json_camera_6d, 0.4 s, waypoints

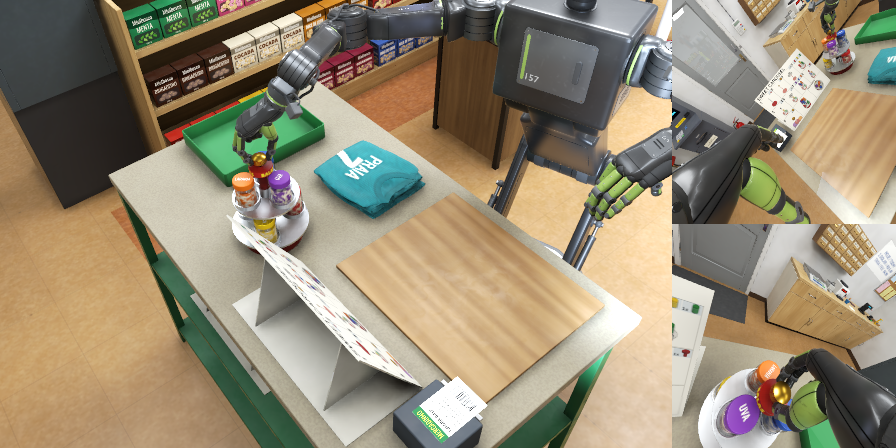R -168 -148 1376, 6 70 71, -99 14 -6, 23, tips 14 29 124, 24 68 125, 6 67 124, -10 41 58, -21 41 52. L 481 -45 1042, 6 68 73, 97 -21 11, 96, tips 15 12 123, 21 -106 124, 4 -106 125, -13 -107 122, -28 -104 102. Base. Camera 1955, -6 -69 -73
{"right": {"position": [-0.168, -0.148, 1.376], "rotation": [0.142, 0.701, -0.698, -0.988, 0.142, -0.059], "gripper": 0.023, "thumb": [0.014, 0.029, 0.124], "index": [0.024, 0.068, 0.125], "middle": [0.006, 0.067, 0.124], "ring": [-0.010, 0.041, 0.058], "little": [-0.021, 0.041, 0.052]}, "left": {"position": [0.481, -0.045, 1.042], "rotation": [-0.230, -0.700, 0.676, 0.971, -0.208, 0.115], "gripper": 0.096, "thumb": [0.015, 0.012, 0.123], "index": [0.021, -0.106, 0.124], "middle": [0.004, -0.106, 0.125], "ring": [-0.013, -0.107, 0.122], "little": [-0.028, -0.104, 0.102]}, "base": [0.000, 0.000, 0.000]}

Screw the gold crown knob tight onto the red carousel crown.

{"right": {"position": [-0.168, -0.146, 1.375], "rotation": [-0.365, 0.682, -0.633, -0.929, -0.226, 0.293], "gripper": 0.010, "thumb": [0.014, 0.029, 0.124], "index": [0.024, 0.069, 0.125], "middle": [0.006, 0.068, 0.124], "ring": [-0.010, 0.041, 0.058], "little": [-0.022, 0.041, 0.053]}, "left": {"position": [0.481, -0.043, 1.042], "rotation": [-0.230, -0.701, 0.675, 0.971, -0.208, 0.115], "gripper": 0.096, "thumb": [0.015, 0.012, 0.123], "index": [0.021, -0.106, 0.124], "middle": [0.004, -0.106, 0.125], "ring": [-0.013, -0.107, 0.122], "little": [-0.028, -0.104, 0.102]}, "base": [0.000, 0.000, 0.000]}
